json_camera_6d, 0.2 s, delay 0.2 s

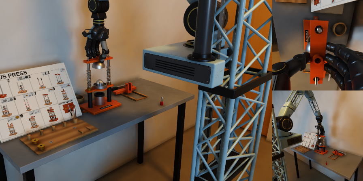R -205 -179 1492, -5 93 37, -70 -30 65, 31, tips 0 -28 176, 30 26 178, 0 26 178, -30 26 178. Base. Camera 629, 1 -94 -34
{"arm": {"position": [-0.205, -0.179, 1.492], "rotation": [-0.713, 0.224, -0.664, -0.699, -0.301, 0.649], "gripper": 0.031, "thumb": [0.000, -0.028, 0.176], "index": [0.030, 0.026, 0.178], "middle": [0.000, 0.026, 0.178], "ring": [-0.030, 0.026, 0.178]}, "base": [0.000, 0.000, 0.000]}

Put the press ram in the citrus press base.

{"arm": {"position": [-0.206, -0.157, 1.500], "rotation": [-0.713, 0.224, -0.664, -0.699, -0.301, 0.649], "gripper": 0.016, "thumb": [0.000, -0.015, 0.172], "index": [0.030, 0.018, 0.176], "middle": [0.000, 0.020, 0.176], "ring": [-0.030, 0.019, 0.176]}, "base": [0.000, 0.000, 0.000]}
